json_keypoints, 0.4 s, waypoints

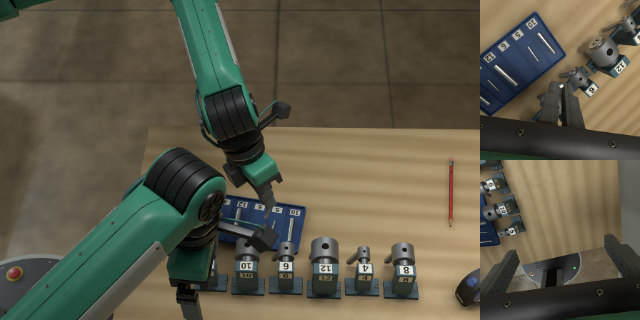R 607 -195 321, 0 0 -100, 0 -100 0, 110. L 662 62 155, 27 -8 -96, 61 -76 23, 6. Camera 761 -628 1137, -13 61 -78, 99 14 -5
{"right": {"points": [607.0, -194.6, 441.2, 606.8, -129.6, 321.2, 606.8, -259.6, 321.2]}, "left": {"points": [629.3, 70.8, 270.4, 669.7, 52.0, 158.2, 654.1, 71.3, 152.3]}}

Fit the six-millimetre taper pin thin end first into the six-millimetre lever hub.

{"right": {"points": [607.1, -195.1, 441.0, 606.9, -130.1, 321.0, 607.0, -260.1, 321.0]}, "left": {"points": [622.1, 8.5, 261.6, 685.0, 11.8, 158.9, 677.5, 30.2, 156.8]}}
